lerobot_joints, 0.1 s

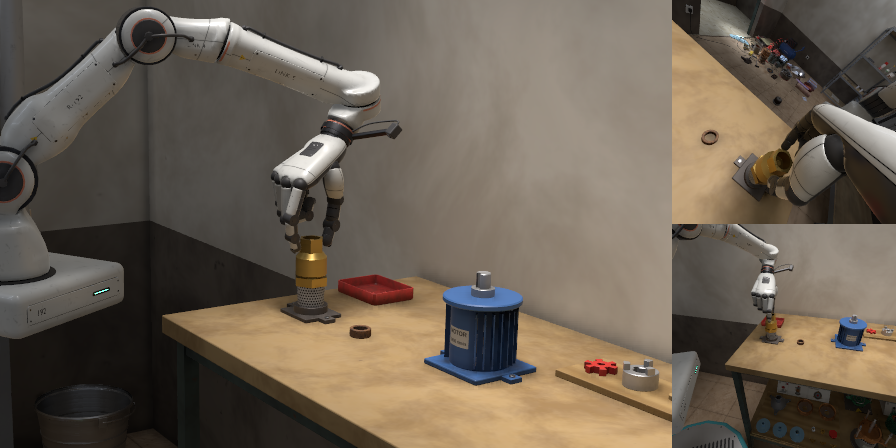R joints -43 39 72 -62 128 108, 515 311 145, 0 1 -100, -34 -94 0, 33, tips 21 28 176, 22 105 178, 9 61 101, -14 57 87, -31 56 79. Torso joints 498. Base. Camera 1475 -1476 585, -44 87 -20, 89 46 2
{"j1.pos": -42.6, "j2.pos": 39.1, "j3.pos": 71.8, "j4.pos": -61.8, "j5.pos": 127.7, "j6.pos": 108.1, "grip.pos": 24, "thumb_x.pos": 21.3, "thumb_y.pos": 28.4, "thumb_z.pos": 176.2, "index_x.pos": 21.5, "index_y.pos": 104.6, "index_z.pos": 178.2, "middle_x.pos": 9.0, "middle_y.pos": 61.5, "middle_z.pos": 100.8, "ring_x.pos": -13.9, "ring_y.pos": 56.9, "ring_z.pos": 87.2, "little_x.pos": -30.7, "little_y.pos": 55.9, "little_z.pos": 79.1, "t1.pos": 498.2, "forward.pos": 0.0, "left.pos": 0.0, "turn_left.pos": 0.0}

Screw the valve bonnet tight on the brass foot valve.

{"j1.pos": -46.5, "j2.pos": 31.7, "j3.pos": 83.6, "j4.pos": -63.3, "j5.pos": 110.3, "j6.pos": 100.9, "grip.pos": 25, "thumb_x.pos": 20.9, "thumb_y.pos": 28.0, "thumb_z.pos": 176.3, "index_x.pos": 21.4, "index_y.pos": 104.8, "index_z.pos": 178.1, "middle_x.pos": 8.3, "middle_y.pos": 61.7, "middle_z.pos": 104.4, "ring_x.pos": -13.9, "ring_y.pos": 56.9, "ring_z.pos": 93.2, "little_x.pos": -29.7, "little_y.pos": 55.9, "little_z.pos": 81.1, "t1.pos": 498.3, "forward.pos": 0.1, "left.pos": 0.1, "turn_left.pos": 0.0}
